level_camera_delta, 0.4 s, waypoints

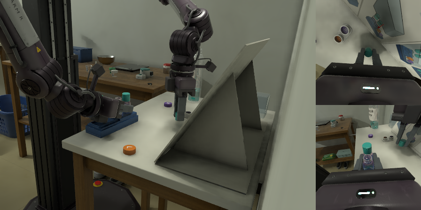R -86 241 699, 53 31 79, 83 0 -56, 26. L 76 253 689, 1 100 0, 20 0 -98, 22. Base. Camera 289, 2 31 95, 100 -5 0

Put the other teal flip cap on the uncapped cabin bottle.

R500500500500500500474 L473456498500424500478 B500500500
